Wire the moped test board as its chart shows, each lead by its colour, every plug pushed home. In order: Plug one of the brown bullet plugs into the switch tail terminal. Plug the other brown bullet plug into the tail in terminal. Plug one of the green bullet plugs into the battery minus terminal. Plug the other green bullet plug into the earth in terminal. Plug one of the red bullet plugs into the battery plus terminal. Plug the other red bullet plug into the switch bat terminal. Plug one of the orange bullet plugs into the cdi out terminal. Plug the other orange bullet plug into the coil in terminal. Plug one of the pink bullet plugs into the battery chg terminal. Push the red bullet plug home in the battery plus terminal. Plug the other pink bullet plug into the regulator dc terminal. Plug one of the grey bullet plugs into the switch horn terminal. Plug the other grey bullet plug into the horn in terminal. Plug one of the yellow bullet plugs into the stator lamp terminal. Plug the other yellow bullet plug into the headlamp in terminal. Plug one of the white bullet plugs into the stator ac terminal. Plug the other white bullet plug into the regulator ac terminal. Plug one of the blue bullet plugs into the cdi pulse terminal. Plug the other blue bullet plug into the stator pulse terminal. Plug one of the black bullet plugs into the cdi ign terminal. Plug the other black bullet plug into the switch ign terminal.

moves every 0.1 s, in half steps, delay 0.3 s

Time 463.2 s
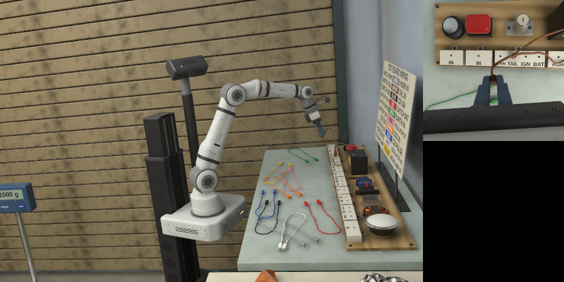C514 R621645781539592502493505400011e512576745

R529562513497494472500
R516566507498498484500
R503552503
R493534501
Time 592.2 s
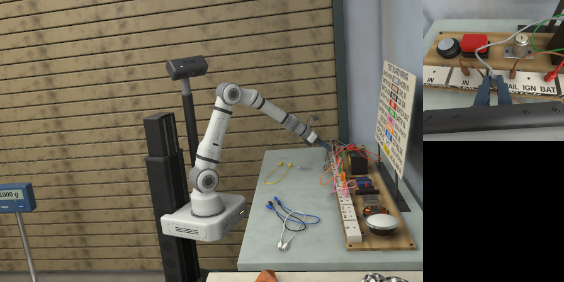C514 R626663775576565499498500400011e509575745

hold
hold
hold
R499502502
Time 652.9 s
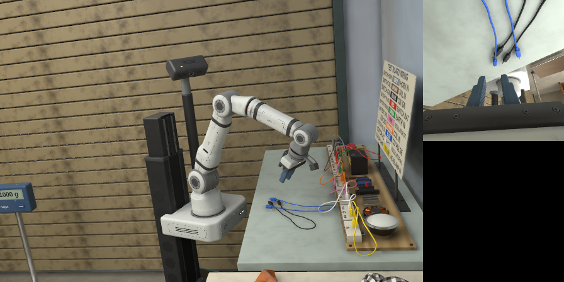C514 R550656661463581547424503435026e505577694

R495528507
hold
hold
hold
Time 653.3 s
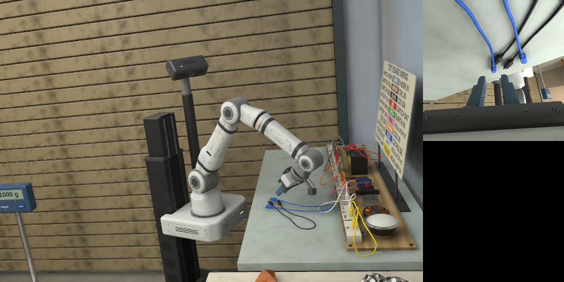C514 R546669664455569556421499439026e512584687

hold
R484510521501504498495
R469520541501506498500
R466524542499506497500
R479526528498506499500
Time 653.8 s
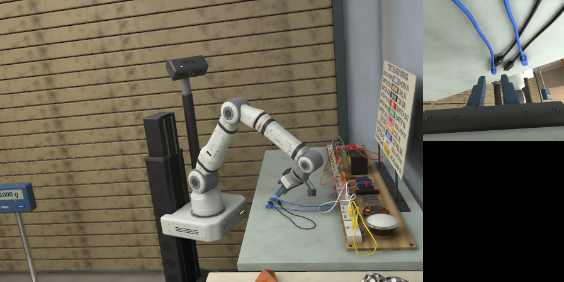C514 R546669664455570556421499439026e512584687

R489524515
R495518507500502500500
R498512504
R500506500500500500479
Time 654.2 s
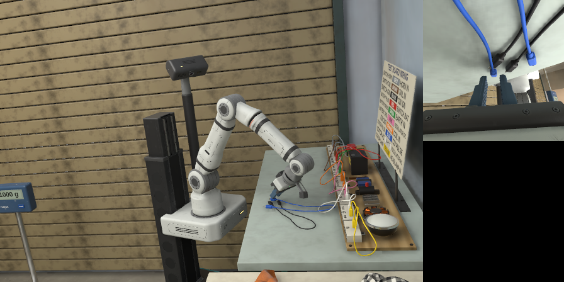C514 R540674672459570558418500442021e508581690

hold
hold
hold
hold
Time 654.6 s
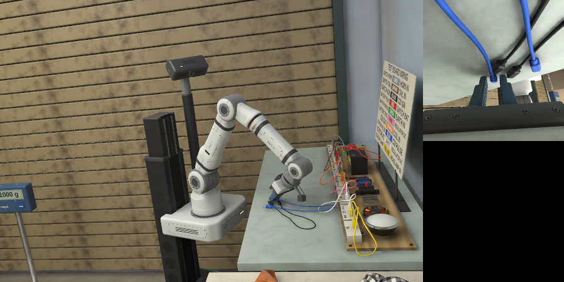C514 R540677673459570558418500443021e509581690

hold
R500496500
R500482500
R504464502
R516436503497496492500
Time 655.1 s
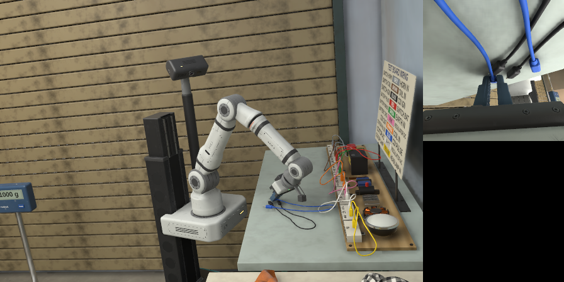C514 R540677672459570558418500443011e509581690

R533416504492492483500
R557410505483484469500
R576416505474478456500
R590430505469474447500
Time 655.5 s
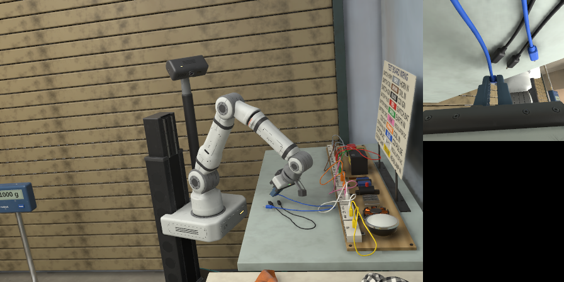C514 R541670673460571557419501442011e506579693

R594446504467472442500
R598462502468472440500
R598468502468472440500
R600476501467472442500
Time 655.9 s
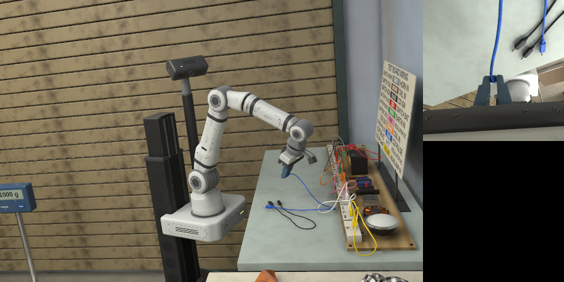C514 R554654673473587542428510432011e499572705

R602484501465472441500
R605492500466472439500
R607498499466472439500
R610510498469472442500
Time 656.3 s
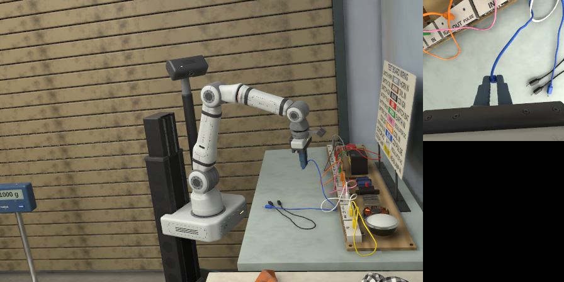C514 R577646674511598515454519413011e492569713

R608524498471474448500
R589540496476480456500
R563554495482486466500
R536560494489492480500
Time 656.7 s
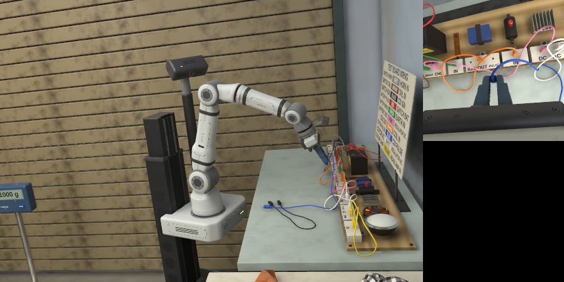C514 R599645675549587500480511403011e490568716

R518562495
R503550499498500499500
R491534500498500499500
R481518505
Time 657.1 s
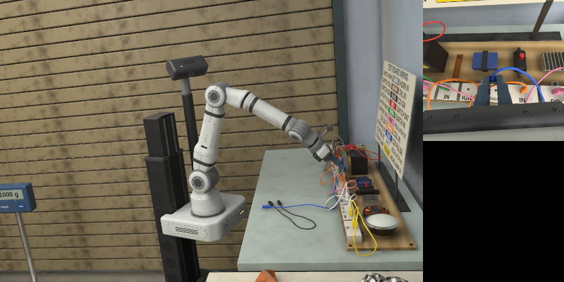C514 R613654674569572496493501400011e498570713

R479508504
R483502503
R493500501
hold
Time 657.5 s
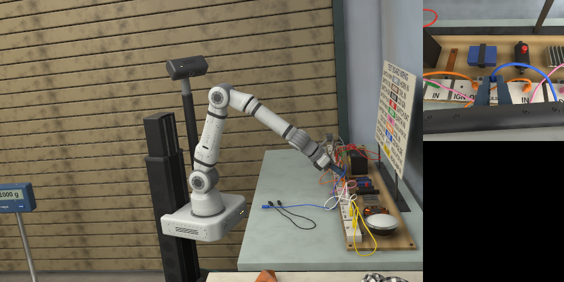C514 R613662674570571495493500400011e500571712

hold
R500502500
R500508500
R500512500
